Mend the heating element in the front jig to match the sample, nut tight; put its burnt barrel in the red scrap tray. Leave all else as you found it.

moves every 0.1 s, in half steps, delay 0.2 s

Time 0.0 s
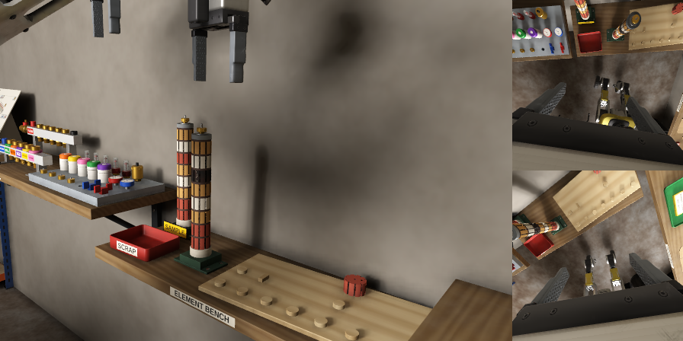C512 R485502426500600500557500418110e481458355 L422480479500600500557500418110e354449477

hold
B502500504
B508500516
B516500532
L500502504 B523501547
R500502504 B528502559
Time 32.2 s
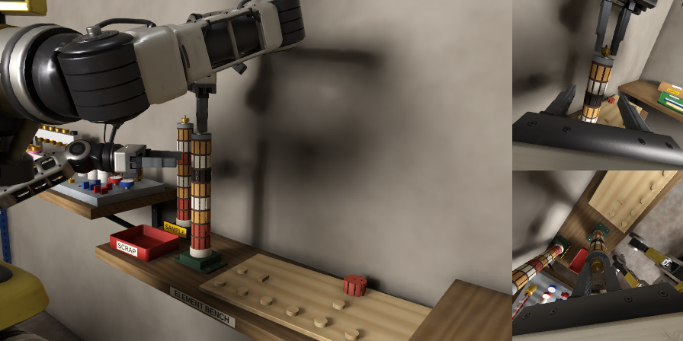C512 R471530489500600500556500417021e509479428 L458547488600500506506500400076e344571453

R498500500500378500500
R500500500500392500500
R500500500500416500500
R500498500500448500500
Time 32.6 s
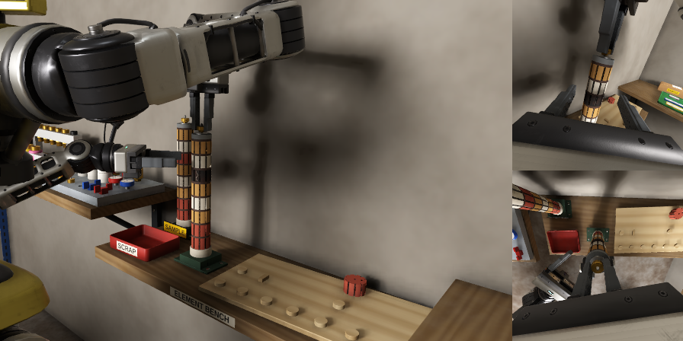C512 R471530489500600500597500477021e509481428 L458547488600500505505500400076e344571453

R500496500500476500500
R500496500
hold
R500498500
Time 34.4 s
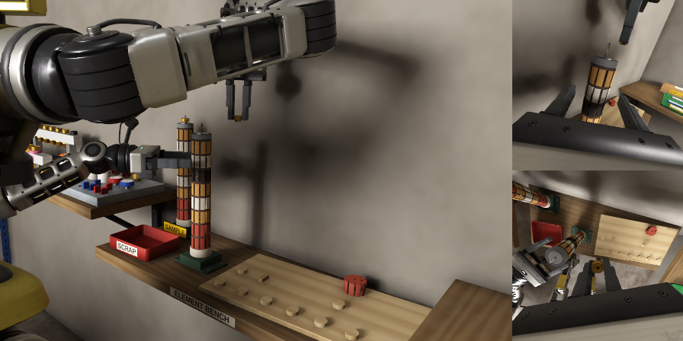C512 R500523477500600500596500472021e523481410 L470547489600500505505500400076e355572455

R572546467500534500500e522518451 L516500501
R555570477500538498500 L506500500500500500460
R539594482500542498500 L500502500500500500460
R529610487500546500500 L498502500500500500460
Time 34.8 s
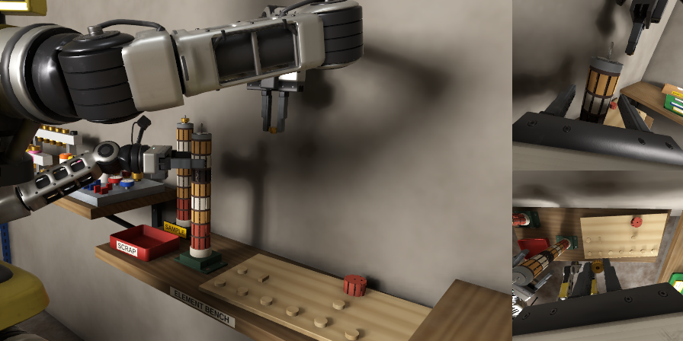C512 R514531470499600500587500451021e528486399 L474547489600500505505500400073e359572456

R523616489500548500500 L500502500500500500490
R520616491500548500500 L500502502500500500490
R520614491500546500500 L500502500500500500490
R522616491500546500500e502540496
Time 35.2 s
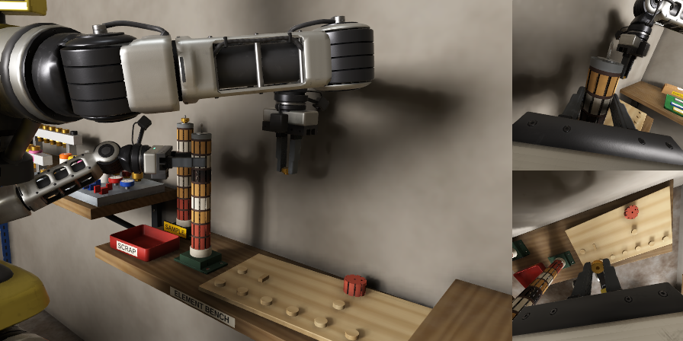C512 R520554467500600500566500425021e530496396 L474547489600500505505500400044e359572456

R525616489500548500500e500536500
R522614491502548500500
R520610491502544498500
R520604491500542498500
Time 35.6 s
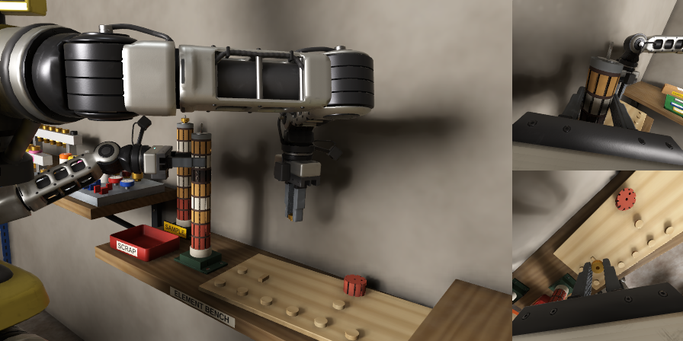C512 R525579465499600499536500407021e530505397 L474547489600500505505500400044e359573456

R516580493500532500500
R510552496500522500500
R504524498
R502508500
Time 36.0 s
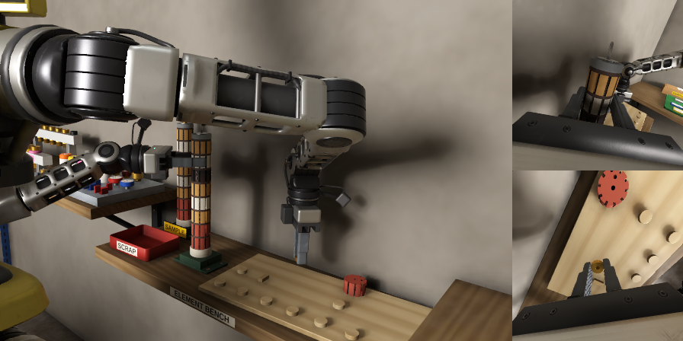C512 R529600463500600500508500400021e529513399 L474547489600500505505500400044e359573456

R500500500502500500500
hold
hold
R500506502 L500496502
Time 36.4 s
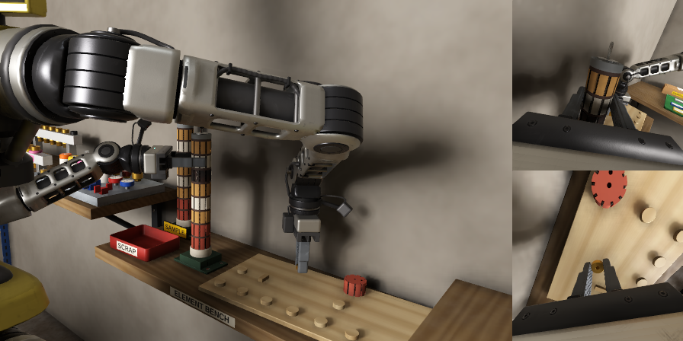C512 R529601463500600500507500400021e529513399 L474547489600500505505500400044e359573456

R502514502 L500486502
R502524500 L500468500
R500528500 L500452500
R498526500 L500440500
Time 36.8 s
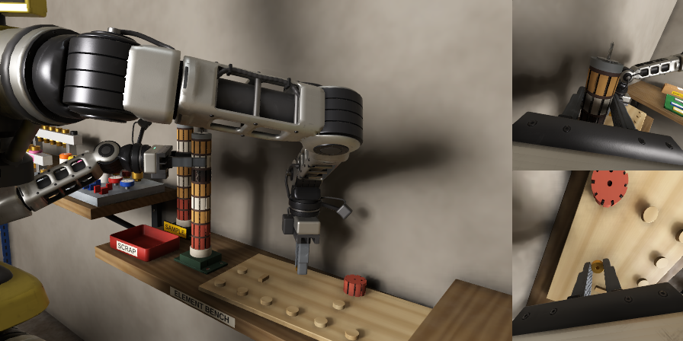C512 R530603463500600500507500400021e528515399 L474546490600500505505500400044e360573456

R500518500500500500517 L500434500e530492507
R500510500 L500432500e534492510
R500504500 L500434500
L498438502
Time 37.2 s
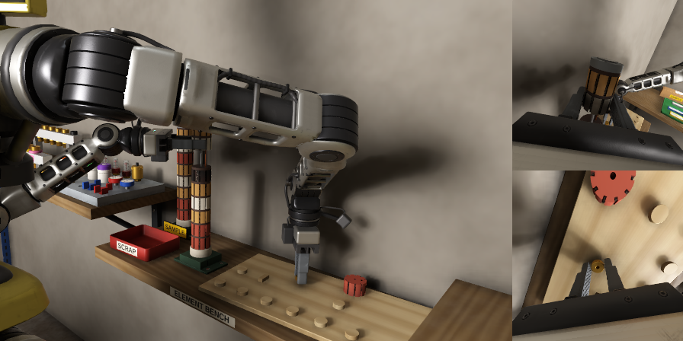C512 R530608463500600500507500400038e527517401 L474533490600500505505500400044e366571458

R500496500 L496438504
R500488500 L488446509500498498500
R496476500500498498500 L477458519500496498500
R482458499502494494500 L465474530500494500500
